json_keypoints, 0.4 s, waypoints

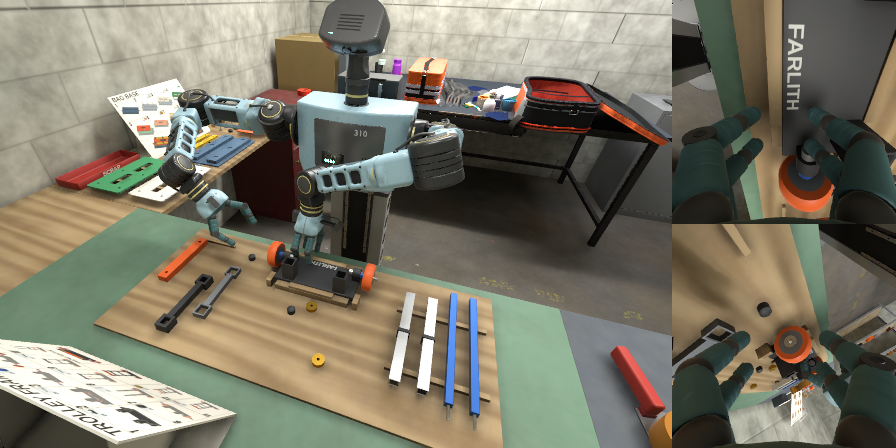R 324 -244 108, -9 64 -76, -84 37 41, 66, tips 19 -40 132, 19 42 132, -19 41 131, -19 -41 132. L 294 -56 58, 8 -7 -99, 100 0 8, 44, tips 19 30 131, 19 -30 131, -19 -30 131, -19 30 131. Base. Camera 927 222 652, -78 -24 -58, -31 95 3
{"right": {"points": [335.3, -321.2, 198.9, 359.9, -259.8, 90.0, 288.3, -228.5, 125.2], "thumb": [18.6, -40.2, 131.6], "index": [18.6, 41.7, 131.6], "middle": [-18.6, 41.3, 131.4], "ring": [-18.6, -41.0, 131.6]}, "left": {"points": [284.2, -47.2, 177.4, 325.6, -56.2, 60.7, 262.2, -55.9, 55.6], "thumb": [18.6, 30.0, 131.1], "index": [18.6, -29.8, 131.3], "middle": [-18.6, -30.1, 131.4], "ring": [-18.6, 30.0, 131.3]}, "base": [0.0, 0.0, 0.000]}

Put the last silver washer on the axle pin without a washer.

{"right": {"points": [347.1, -318.8, 187.1, 334.4, -259.1, 78.7, 313.9, -216.5, 124.5], "thumb": [18.6, -30.1, 130.6], "index": [18.6, 30.3, 130.7], "middle": [-18.6, 29.9, 130.5], "ring": [-18.6, -29.6, 130.6]}, "left": {"points": [285.2, -46.9, 177.7, 325.8, -56.0, 60.7, 262.2, -55.7, 56.0], "thumb": [18.6, 29.7, 131.3], "index": [18.6, -29.8, 131.6], "middle": [-18.6, -30.2, 131.5], "ring": [-18.6, 29.8, 131.3]}, "base": [0.1, 0.3, 0.000]}
